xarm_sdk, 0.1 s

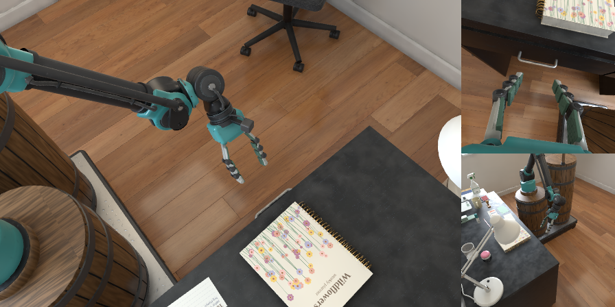R 429 586 119, 57 0 -82, 0 -100 0, 66. Camera 792 329 1004, -42 24 -87, 62 78 -9
arm.set_servo_cartesian([428.8, 585.7, 118.8, 179.9, -35.1, -0.1])
arm.set_gripper_position(481)

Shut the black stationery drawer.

arm.set_servo_cartesian([419.2, 586.8, 126.4, 179.8, -35.1, -0.1])
arm.set_gripper_position(774)
